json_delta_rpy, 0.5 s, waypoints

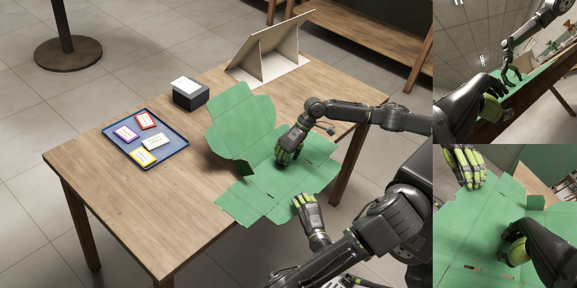R 488 -60 819, -1 -10 -100, 13 99 -10, 30, tips 15 24 125, 21 69 125, 4 70 125, -12 70 121, -28 72 109. L 329 60 799, 69 -44 -57, -48 31 -82, 35, tips 15 -22 125, 21 -71 126, 4 -72 126, -12 -73 122, -28 -74 109. Base. Camera -57 936 1921, 50 -53 -69, -70 -71 5

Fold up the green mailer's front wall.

{"right": {"position": {"x": -0.8, "y": 0.3, "z": -4.7}, "rotation": {"roll": -0.5, "pitch": 0.1, "yaw": 0.0}, "grip": 0.37, "thumb": {"thumb_x": -0.2, "thumb_y": -0.1, "thumb_z": -0.6}, "index": {"index_x": 0.5, "index_y": 9.0, "index_z": 1.8}, "middle": {"middle_x": 0.2, "middle_y": -0.6, "middle_z": -0.3}, "ring": {"ring_x": 0.0, "ring_y": -0.1, "ring_z": 0.0}, "little": {"little_x": -0.1, "little_y": 0.0, "little_z": 0.0}}, "left": {"position": {"x": 17.7, "y": 0.9, "z": 3.6}, "rotation": {"roll": 0.1, "pitch": 0.1, "yaw": 0.3}, "thumb": {"thumb_x": -0.2, "thumb_y": 0.2, "thumb_z": 0.0}, "index": {"index_x": 0.0, "index_y": -0.1, "index_z": 0.0}, "middle": {"middle_x": -0.7, "middle_y": 0.1, "middle_z": -0.5}, "ring": {"ring_x": 0.0, "ring_y": 0.1, "ring_z": 0.0}, "little": {"little_x": 0.1, "little_y": 0.1, "little_z": 0.0}}}
